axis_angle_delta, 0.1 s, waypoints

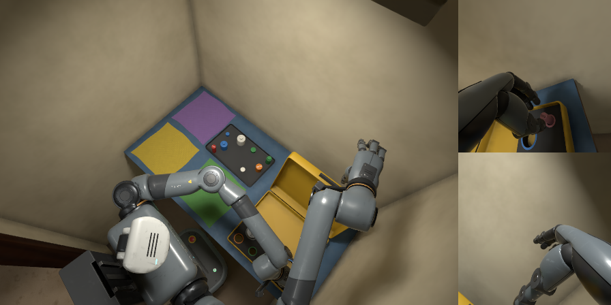R 648 -205 565, 44 16 -88, 83 29 47, 96, tips 17 -13 122, 29 106 123, 6 107 125, -18 107 121. L 355 -367 92, 5 -5 -100, -52 85 -7, 27, tips 17 -25 124, 25 -69 125, 6 -69 125, -13 -40 67. Camera 189 -209 1261, 27 33 -91, 77 -63 0

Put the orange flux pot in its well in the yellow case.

right position: 0.1 0.0 -0.1; thumb: 0.0 0.0 0.0; index: 0.0 0.0 0.0; middle: 0.0 0.0 0.0; ring: 0.0 0.0 0.0
left position: 0.0 -0.1 0.8; rotation: 0.55 0.83 -0.04 0.6; gripper: 2.7; thumb: 0.0 0.1 0.0; index: 0.0 0.0 0.0; middle: 0.0 0.0 0.0; ring: 0.0 0.0 0.0
